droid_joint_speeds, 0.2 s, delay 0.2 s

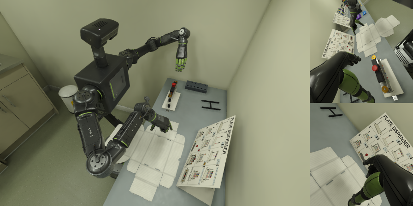R joints 77 48 -79 132 51 -80 64, 414 -104 172, 0 0 -100, 94 33 0, 72, tips 15 -12 123, 16 106 124, 6 43 74, -10 40 66, -21 39 59. L joints 75 76 -46 93 122 -101 -55, 386 377 319, 0 0 -100, -15 99 0, 96, tips 15 13 123, 21 -106 124, 4 -106 125, -12 -107 122, -28 -104 102. Torso joints 424. Base. Camera 524 -580 897, -22 66 -72, 95 32 1

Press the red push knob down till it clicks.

done
